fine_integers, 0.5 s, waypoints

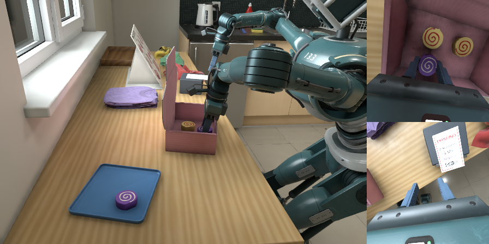R 458 -277 152, 24 0 -97, -1 -100 0, 50. L 425 156 45, 23 1 -97, 13 -99 2, 42. Base. Camera 332 1013 488, 17 -88 -43, -98 -21 4
45822,-27658,15211,31156,-147,3875,4951,42487,15589,4523,31111,2102,3610,4202,0,0,0

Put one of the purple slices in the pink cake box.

45809,-27652,15188,31156,-147,3870,4951,42476,15595,1979,31097,2097,3630,4039,-11,0,2
